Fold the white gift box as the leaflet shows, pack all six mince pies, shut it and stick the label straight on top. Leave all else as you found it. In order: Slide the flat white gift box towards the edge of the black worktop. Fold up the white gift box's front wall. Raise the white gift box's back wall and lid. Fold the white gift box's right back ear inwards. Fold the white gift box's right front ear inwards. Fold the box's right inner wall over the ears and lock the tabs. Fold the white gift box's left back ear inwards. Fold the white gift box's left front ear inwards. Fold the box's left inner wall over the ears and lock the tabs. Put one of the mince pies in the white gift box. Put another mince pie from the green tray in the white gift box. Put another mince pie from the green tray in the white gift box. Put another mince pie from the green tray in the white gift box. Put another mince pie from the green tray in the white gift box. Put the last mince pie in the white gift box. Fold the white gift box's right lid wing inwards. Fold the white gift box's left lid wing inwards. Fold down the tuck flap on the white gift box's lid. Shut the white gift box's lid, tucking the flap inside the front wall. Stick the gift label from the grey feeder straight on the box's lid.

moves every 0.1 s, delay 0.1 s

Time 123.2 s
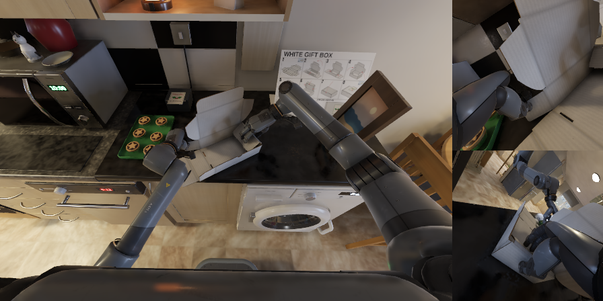C552 R525635370474595515412483456033t516524622i526573624m506572623r487541559e586584294 L459633362518590539516536408000t515456621i524443626m506444626r486457556e424620239 E501552

R498512498517501495500t502510499i500495500m500496500r500500501
R499509499511501497500t502511498m500496500
R500506500504501499500t502512498i500495499m500496500
R501505502501500499500t502514497i500494499m500496499
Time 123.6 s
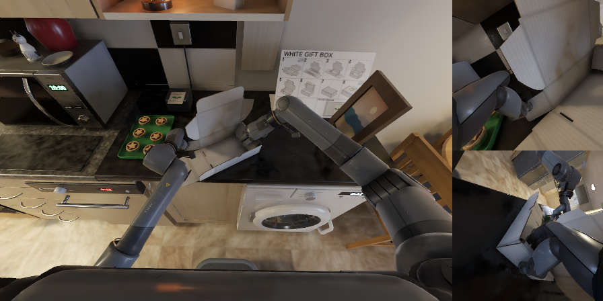C552 R524637370480591537410498456031t516524623i526572624m506570623r487541561e593587287 L459633362518590539516536408000t516456621i524443626m506444626r486457556e424620239 E501552

R501505502501500499500t502515497i500493499m500495499
hold
R501504502t503515497i499492499m500493499r500500499
Rt503516496i499491499m500492498
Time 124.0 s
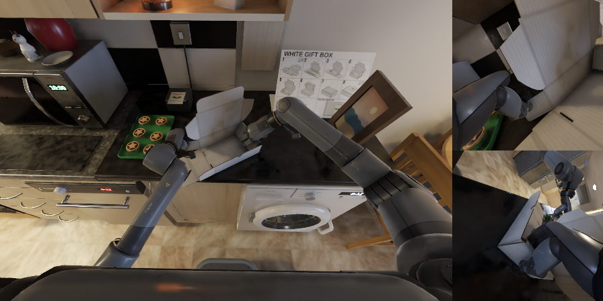C552 R525638370480590538410499456028t516526623i526572624m506569624r487541561e594588286 L459633362518590539516536408000t516456621i524443626m506444626r486457556e424620239 E501552

R501504503501500500500t503517496i499490498m500491497
R501503503500500501500t503518495i499489498m500490497
R502503503499501502500t503519494i499488497m500489496r500500499
R502503502498501503500
